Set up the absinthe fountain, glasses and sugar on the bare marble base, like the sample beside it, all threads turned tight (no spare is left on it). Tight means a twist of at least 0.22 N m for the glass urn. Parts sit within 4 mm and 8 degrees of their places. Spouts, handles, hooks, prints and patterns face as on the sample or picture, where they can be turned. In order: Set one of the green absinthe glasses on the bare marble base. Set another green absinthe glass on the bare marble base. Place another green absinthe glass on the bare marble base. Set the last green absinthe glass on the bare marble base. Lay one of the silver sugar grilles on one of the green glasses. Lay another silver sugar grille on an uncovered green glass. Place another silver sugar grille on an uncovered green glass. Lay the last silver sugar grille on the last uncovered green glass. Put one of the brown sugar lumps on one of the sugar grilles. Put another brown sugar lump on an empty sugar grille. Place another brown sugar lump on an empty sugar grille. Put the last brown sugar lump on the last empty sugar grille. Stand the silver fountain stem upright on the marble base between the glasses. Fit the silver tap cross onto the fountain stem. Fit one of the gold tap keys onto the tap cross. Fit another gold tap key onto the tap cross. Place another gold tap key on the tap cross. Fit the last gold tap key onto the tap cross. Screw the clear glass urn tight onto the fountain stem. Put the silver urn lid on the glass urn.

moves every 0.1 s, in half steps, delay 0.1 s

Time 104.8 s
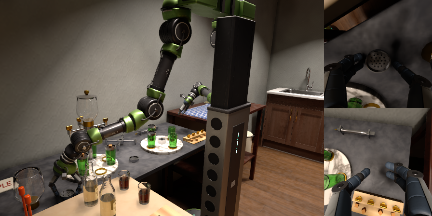C513 R539610667456587524548500588034t500474646i512525647m488525646e599567587 L401647461500600500404500472064t500541646i512459647m488460647e488563509

Lt500495500i500505500m500505500
Lt500495500i500505500m500505500
Lt500495500i500505500m500505500
Lt500498500i500505500m500505500
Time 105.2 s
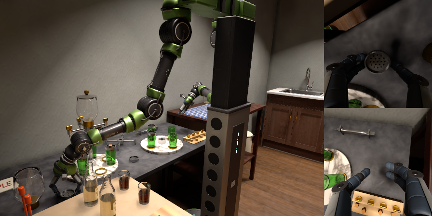C513 R539610667456587524548500588034t500474646i512525647m488525646e599567587 L401648461500600500404500472054t500536646i512464647m488465647e488563508

Lt500500499i500505500m500500499
Lt500495499i500502499m500503499
Lt500490498i500504499m500506499
Lt500486498i500507499m500509499
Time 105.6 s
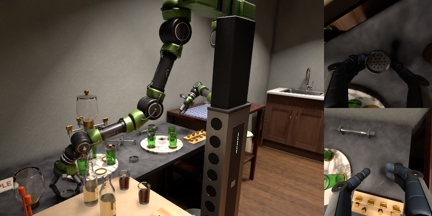C513 R539610667456587524548500588034t500474646i512525647m488525646e599567587 L402648461500600500404500472052t500536645i512467647m488466646e488563508

L502498501i500508499
Li500509499m500510499
Li500510498
Lt500490498
